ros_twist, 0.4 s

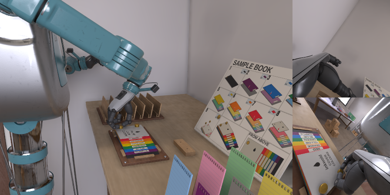R 316 -28 26, 0 0 -100, -93 -37 0, 4, tips 17 33 106, 18 59 107, 6 44 72. L 347 293 240, 54 -84 -6, -80 -49 -34, 96, tips 15 12 123, 21 -106 124, 4 -106 125. Base. Camera 151 -943 384, 27 93 -25, 96 -28 -1

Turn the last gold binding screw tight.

right_twist: {linear: {x: 0.004, y: 0.004, z: 0.001}, angular: {x: 0.01, y: -0.01, z: -2.21}}
right_gripper: {position: 0.000}
right_thumb: {thumb_x: 0.000, thumb_y: 0.000, thumb_z: 0.000}
right_index: {index_x: 0.000, index_y: -0.003, index_z: 0.001}
right_middle: {middle_x: 0.000, middle_y: 0.000, middle_z: -0.011}
left_twist: {linear: {x: 0.000, y: 0.000, z: 0.000}, angular: {x: 0.00, y: 0.00, z: 0.00}}
left_gripper: {position: 0.096}
left_thumb: {thumb_x: 0.000, thumb_y: 0.000, thumb_z: 0.000}
left_index: {index_x: 0.000, index_y: 0.000, index_z: 0.000}
left_middle: {middle_x: 0.000, middle_y: 0.000, middle_z: 0.000}
cmd_vel: {linear: {x: 0.000, y: 0.000}, angular: {z: 0.000}}
